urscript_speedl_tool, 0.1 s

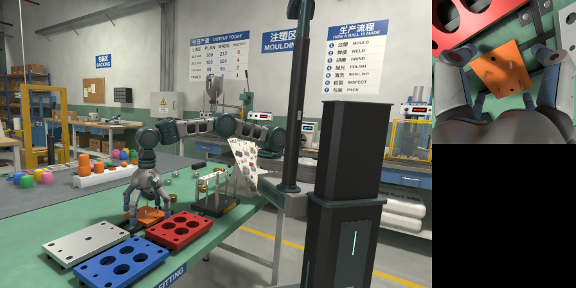R -231 369 803, 0 100 1, -97 0 25, 141, tips 0 -80 158, 80 0 157, 0 80 158, -80 0 158. Base. Camera 1207, 1 15 99, 100 -5 0

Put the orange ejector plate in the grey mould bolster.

speedl(in_tool([0.002, -0.001, 0.015, 0.00, 0.00, 0.00]), a=5)
rq_move(30)
set_thumb([0.000, 0.000, 0.000])
set_index([0.000, 0.000, 0.000])
set_middle([0.000, 0.000, 0.000])
set_ring([0.000, 0.000, 0.000])
set_base([0.000, 0.000, 0.00])
